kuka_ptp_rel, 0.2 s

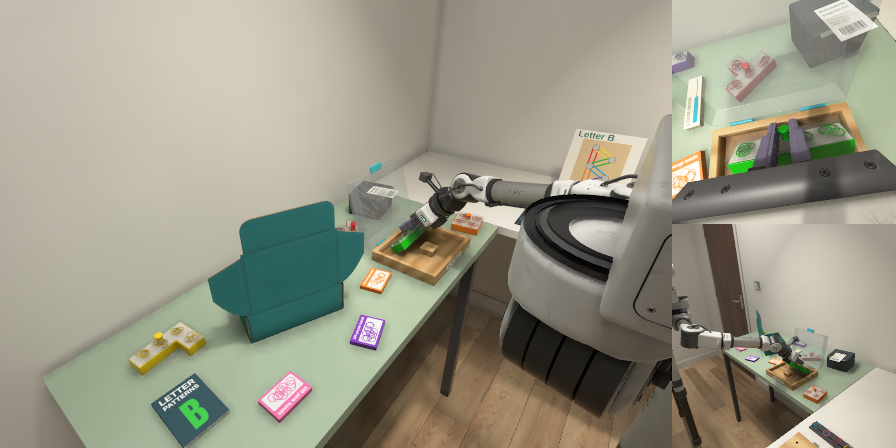R joints 101 88 -105 82 -69 34 148, 675 -508 63, 69 -2 -72, -1 -100 2, 15. Torso joints 663. Base. Camera 255 317 599, 55 -67 -50, -78 -62 -2

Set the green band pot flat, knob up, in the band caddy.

PTP_REL {A1 2.84, A2 -4.19, A3 2.12, A4 1.29, A5 1.08, A6 -2.79, A7 -4.81}
GRIP(11.7)
